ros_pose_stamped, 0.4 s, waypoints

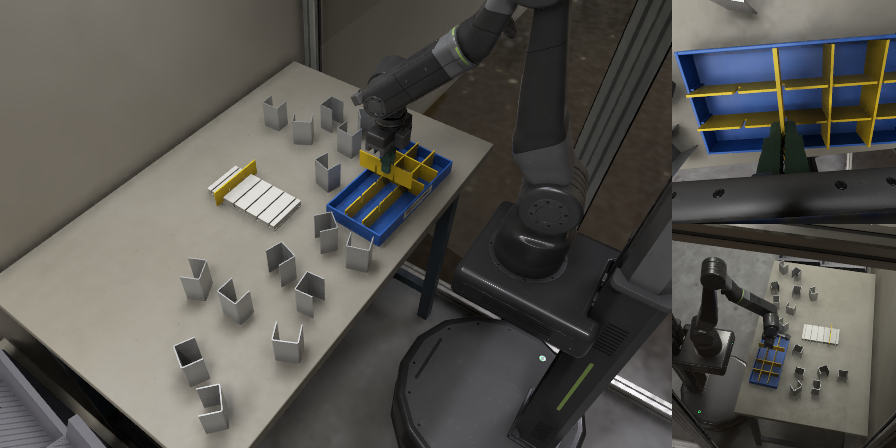R 407 18 113, -5 0 -100, -5 -100 0, 2. Base. Camera -22 839 960, 38 -54 -75, -82 -57 0
pose: {position: {x: 0.4066, y: 0.0180, z: 0.1126}, orientation: {x: -0.999, y: 0.024, z: 0.023, w: 0.002}}
gripper: {position: 0.0018}
base: {forward: 0.0000, left: 0.0000, turn_left: 0.000}

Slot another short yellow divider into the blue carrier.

pose: {position: {x: 0.4038, y: 0.0161, z: 0.0923}, orientation: {x: -0.999, y: 0.030, z: 0.025, w: 0.001}}
gripper: {position: 0.0000}
base: {forward: -0.0001, left: -0.0001, turn_left: 0.000}
